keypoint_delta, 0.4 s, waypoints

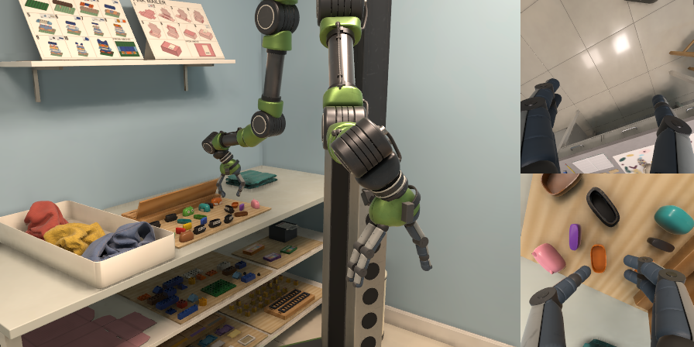R -136 561 1999, 0 100 0, -100 0 1, 46, tips 0 -32 145, 12 31 147, -12 31 147. L 227 361 776, 0 100 0, 94 0 34, 126, tips 0 75 145, 12 -74 147, -12 -74 147. Base. Camera 632, 0 23 97, 100 1 0

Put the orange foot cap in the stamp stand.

R516511500507499493498500507t500500500i500500500m500500500 L500500500 B500500500
